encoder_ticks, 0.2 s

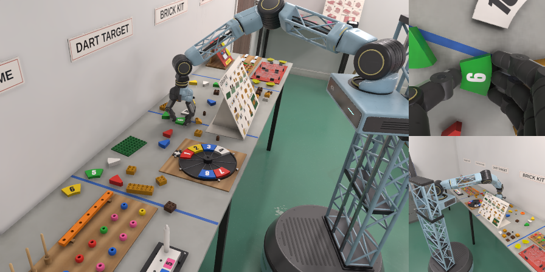R joints 49 79 51 78 -67 56 -160, 792 -277 18, 0 0 -100, -100 6 0, 40, tips 0 -33 176, 30 28 178, 0 30 178, -30 29 178. Torso joints 632. Base. Camera 706 1174 826, -2 -85 -53, -100 -1 6
2610,2942,2629,2931,1290,2688,229,40,0,-33,176,30,28,178,0,30,178,-30,29,178,632,0,0,2048

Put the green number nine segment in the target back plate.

2612,2931,2633,2935,1300,2698,226,25,0,-28,175,30,27,178,0,27,177,-30,28,178,632,0,0,2048
